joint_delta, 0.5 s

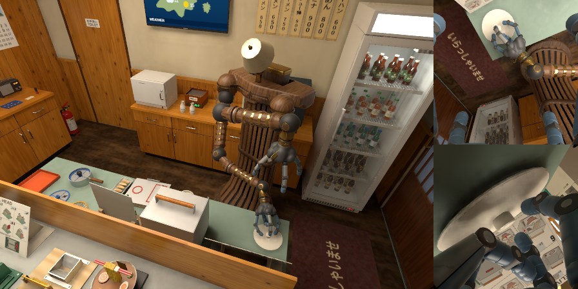R joints -31 40 -67 74 -6 -53 55, 456 549 32, 49 65 -57, 35 46 82, 0, tips 0 35 122, 42 0 179, 0 33 179, -42 0 179. L joints -22 109 66 110 -117 -104 45, 485 521 542, -1 0 -100, 77 -64 0, 195, tips 0 110 179, 110 0 179, 0 -110 179, -110 0 179. Torso joints 369. Base. Camera 1279 912 1319, -56 -58 -60, -74 68 3

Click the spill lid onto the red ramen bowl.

R498501501494500505502500t500500500i493500501m500500500r507500501 B500500500
